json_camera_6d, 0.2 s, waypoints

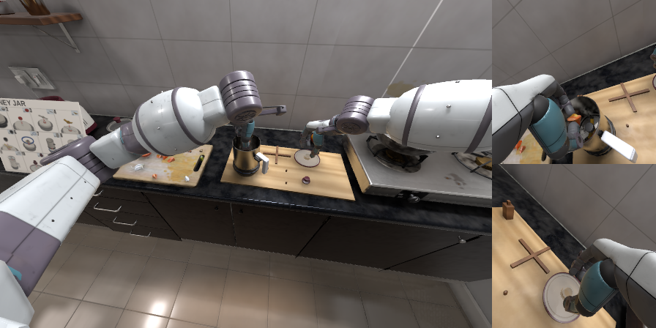R 273 -66 707, 0 69 73, -18 -72 67, 46, tips 21 25 153, 34 91 154, 9 91 155. L -7 -80 603, 0 68 73, 14 73 -67, 6, tips 25 -38 134, 27 -74 136, 9 -55 84. Base. Head 10 47. Camera 547, 0 -68 -73
{"right": {"position": [0.273, -0.066, 0.707], "rotation": [-0.983, 0.129, -0.127, -0.181, -0.715, 0.675], "gripper": 0.046, "thumb": [0.021, 0.025, 0.153], "index": [0.034, 0.091, 0.154], "middle": [0.009, 0.091, 0.155]}, "left": {"position": [-0.007, -0.080, 0.603], "rotation": [0.990, -0.105, 0.096, 0.142, 0.725, -0.673], "gripper": 0.006, "thumb": [0.025, -0.038, 0.134], "index": [0.027, -0.074, 0.136], "middle": [0.009, -0.055, 0.084]}, "base": [0.000, 0.000, 0.000], "head": [0.173, 0.818]}

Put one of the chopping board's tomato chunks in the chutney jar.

{"right": {"position": [0.273, -0.066, 0.708], "rotation": [-0.983, 0.129, -0.127, -0.181, -0.715, 0.675], "gripper": 0.046, "thumb": [0.021, 0.025, 0.153], "index": [0.034, 0.091, 0.154], "middle": [0.009, 0.091, 0.155]}, "left": {"position": [-0.009, -0.080, 0.602], "rotation": [0.990, -0.103, 0.092, 0.138, 0.726, -0.674], "gripper": 0.007, "thumb": [0.025, -0.037, 0.133], "index": [0.027, -0.075, 0.135], "middle": [0.009, -0.054, 0.084]}, "base": [0.000, 0.000, 0.000], "head": [0.173, 0.817]}
